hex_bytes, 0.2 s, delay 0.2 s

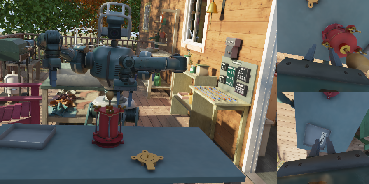R -373 292 1234, 1 100 0, 53 0 -85, 22. L -44 385 1293, 0 100 0, -99 0 -15, 45. Base. Camera 587, 2 24 97, 100 -7 0

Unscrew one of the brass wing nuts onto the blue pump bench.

800800800800800800CD187D8157F480080080097B800800800
